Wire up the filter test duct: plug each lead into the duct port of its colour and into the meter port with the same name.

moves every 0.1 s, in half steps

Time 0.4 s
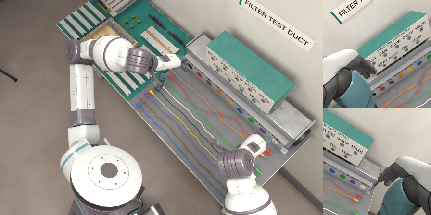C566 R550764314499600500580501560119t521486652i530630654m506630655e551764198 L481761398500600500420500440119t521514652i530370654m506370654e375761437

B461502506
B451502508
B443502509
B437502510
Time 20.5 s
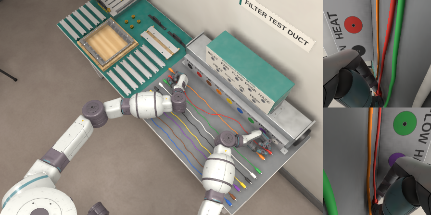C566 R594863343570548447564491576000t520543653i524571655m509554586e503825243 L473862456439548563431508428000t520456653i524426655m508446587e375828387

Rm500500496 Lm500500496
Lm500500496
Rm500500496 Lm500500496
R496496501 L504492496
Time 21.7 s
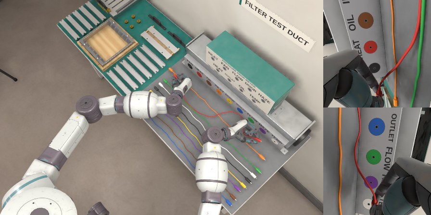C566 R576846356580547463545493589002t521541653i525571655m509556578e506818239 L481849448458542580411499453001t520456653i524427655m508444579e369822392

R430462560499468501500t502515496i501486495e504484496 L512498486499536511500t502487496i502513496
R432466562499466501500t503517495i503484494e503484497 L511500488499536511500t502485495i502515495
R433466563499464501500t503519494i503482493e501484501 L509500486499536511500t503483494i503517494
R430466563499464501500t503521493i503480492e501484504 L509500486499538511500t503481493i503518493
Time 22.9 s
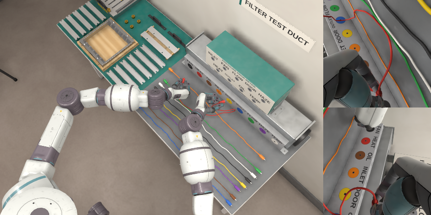C566 R533825397584548525473498596000t520542653i524571655m509556578e505806245 L490848441518538591408474529000t520456653i524427654m508444578e346814400

R434466562499466501500e490468528 L512496492499536511500
R437466565499464501500 L510504493498538513500
R445466568499464501500 L513502499498538513500
R462472572499464501500 L518506502498536513500
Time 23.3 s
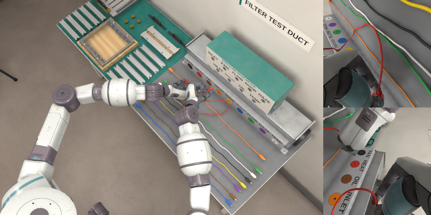C566 R520818412576548544450500586000t520542653i524571655m509556578e503800252 L494849439538541583422466552000t520456653i524427654m508444578e343807401

R485476576499466501500 L525508510498534513500
R512482570499474501500 L534510520498532510500
R531492555499482501500 L540514529500526508500e543488491
R539498540501488501500 L538516530500520506500e547502490
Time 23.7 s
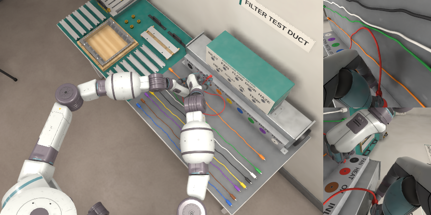C566 R522815425567550556436501577000t520542653i524571655m509556578e497794263 L502851444552544574437461567000t520456653i524427654m508444578e349802400

R534500526501492501500 L533514524498512504500t503487496i502513496
R522502515500496500500 L520510517500506503500t502492498i501508498
Rt504518494i503482493
Rt504511497i502488496 Lt502492498
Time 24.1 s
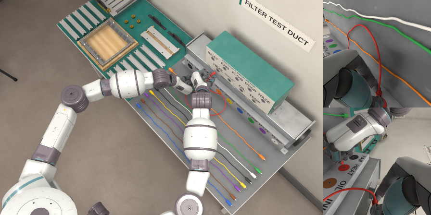C566 R526815429565550558434500575001t520542653i524571655m509556578e494795268 L506853446554545571440461570001t520456653i524426655m508444578e356804399

Rt504509498i502490497 L499500499
Rt503510497
hold
R503500500
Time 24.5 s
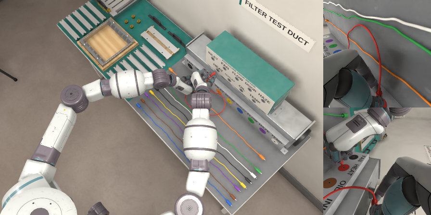C566 R526815428565549558434500575002t521542653i525571656m509556578e494795268 L506853446554545571440461570001t520456653i524427655m508444578e356804399

R503500500 L501500501
hold
L500502500
hold
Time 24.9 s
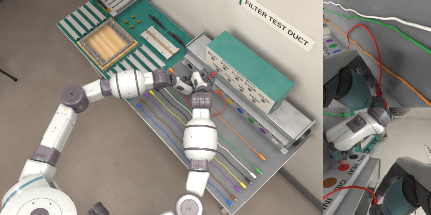C566 R526815428565549558434500575002t521542653i525571656m509556578e494796268 L506853446554545571440461570001t520456653i524427655m508444578e356804399

hold
hold
R503496503 L504494504
R505494506 L508490509497498500500
R508494509 L511492509
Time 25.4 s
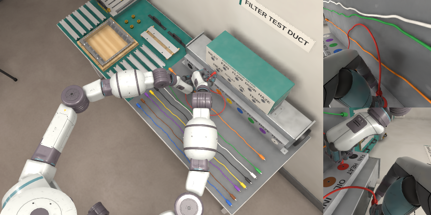C566 R527814429565549558434500575002t521542653i525571656m509556578e494795269 L506852447553545571440461570001t520456653i524427655m508444578e357804398

R508500509 L510498508500500500500
R508502509 L511502509
R511502509 L511502509
L508500506
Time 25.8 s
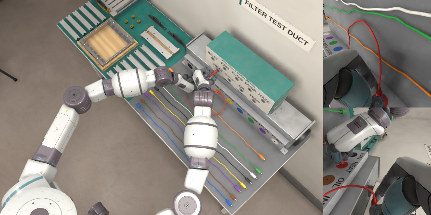C566 R529814431565550558434500575001t522542653i525571656m509556578e492796271 L508852449553545571440461570001t521456653i524427655m508444578e360805397

Rt501512497i502487496 Lt501489497i502511497
R506504503t501514496i502485495 Lt501487496i502513496
Rt501516495i502483494e500492500 Lt501485495i502515495
Rt501518494i503481493 Lt501483495i503517494
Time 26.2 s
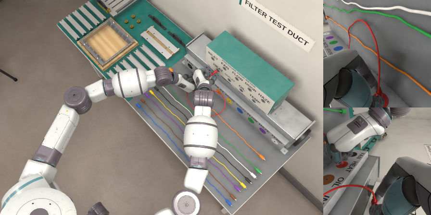C566 R529814431565549558434500575001t522542653i524571655m509556578e492795271 L509852449553545571440461570000t521456653i524427655m508444578e360805397

Rt501520493i503480492 Lt501481494i503519493
Rt502521493i504478491 Lt501480493i503520492
hold
Rt502521493
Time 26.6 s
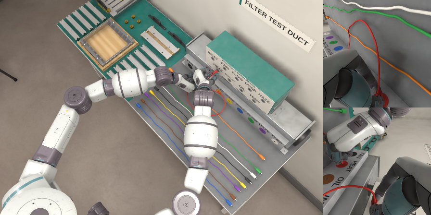C566 R529814431565549558434500575000t522542653i526570655m509556578e492795271 L509852449553545571440461570000t521456653i524427654m508444578e360805397

hold
hold
L504504504
R504504504500502500500t503530488i503470486 L505506506t503472489i505528488
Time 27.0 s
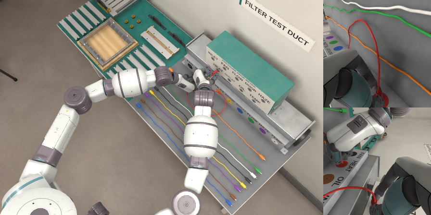C566 R529814431565549558434500575000t521542653i527570655m509556578e492795271 L509852449553545571440461570000t521455653i524427654m508444578e360805397

R505506506t504532487i504468485 L505506509t504469487i506530486
R507506507t504533486i504468484 L507506510t503469487
R508508506t505533486 L507508510i505531485
R510508508t505532487 L509508510
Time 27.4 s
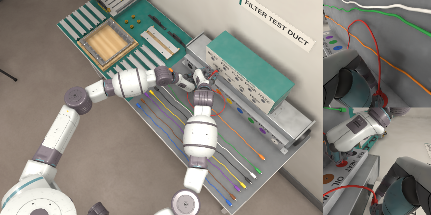C566 R529814431566549557434500576000t521543653i525570655m509556578e492795272 L509852450553545571440461570000t520455653i524428654m508444578e361806397

R511508509 L511508512t505469487i506530486
R511508509 L511508512
R512510511 L512510513
R514512509 L513510515
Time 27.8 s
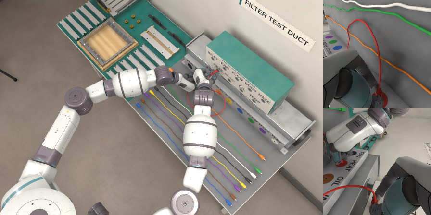C566 R529814431566549557434500576000t521543653i525570655m509556578e491795273 L509852450553545571440461570000t520455653i524428654m508444578e361806397

R515512511 L513510515
R514510509
R511508509 L508508509e506494497
hold
